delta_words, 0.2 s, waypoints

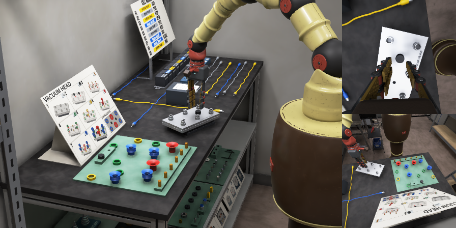R 107 908 2209, 0 100 0, 85 0 -53, 36. Camera 1006, 0 40 92, 100 1 0

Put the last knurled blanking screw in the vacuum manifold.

R left 22 up 11 near 20 ccw 9 open 3
